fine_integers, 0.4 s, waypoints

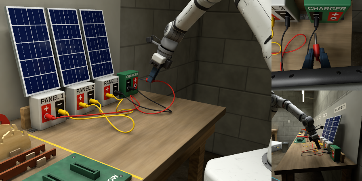R 741 56 101, 30 28 -91, 65 -76 -2, 14. Camera -331 595 375, 88 -39 -26, -39 -92 3
74117,5623,10090,-27447,-10079,-5768,1432

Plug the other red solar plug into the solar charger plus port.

79596,3663,5965,-28267,-8443,-6069,42
